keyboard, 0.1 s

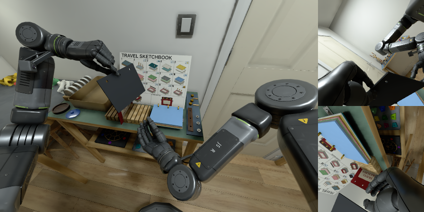R -43 322 259, -43 -44 79, -30 89 34, 12, tips 15 33 125, 21 60 126, 4 61 126, -12 62 121, -28 63 109. L -156 166 346, 62 77 13, -77 56 31, 0, tips 14 -41 124, 17 -54 125, 7 -45 63, -10 -42 56, -22 -42 51. Base. Head 4 33. Camera 1260, -1 68 73, 100 1 0

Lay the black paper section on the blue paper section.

R> a5 r2 s1 i2 q3 j1 L> a7 f1 s6 k2 e1 l3
